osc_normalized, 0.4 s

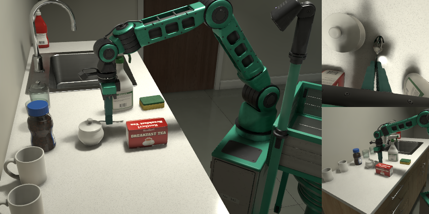R 685 440 33, 0 0 -100, 72 -70 0, 6. Camera -37 1311 701, 44 -76 -48, -86 -51 3

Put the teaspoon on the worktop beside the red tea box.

[-0.098, 0.011, 0.477, 0.000, 0.000, 0.000, 1.00]
